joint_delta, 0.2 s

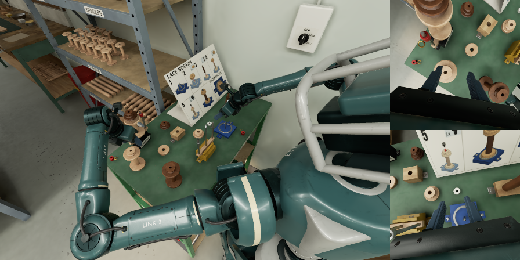R joints 108 4 -114 85 -92 41 -139, 528 116 105, 39 40 -83, 72 -70 -1, 42. L joints 135 96 -117 98 -84 91 -22, 393 515 169, 29 -15 -95, -44 -90 1, 56. Torso joints 364. Base. Camera -86 329 711, 66 -10 -74, -19 -98 -4

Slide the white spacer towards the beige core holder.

R426458505398492436403500 L528522469494459478547500 B500500500
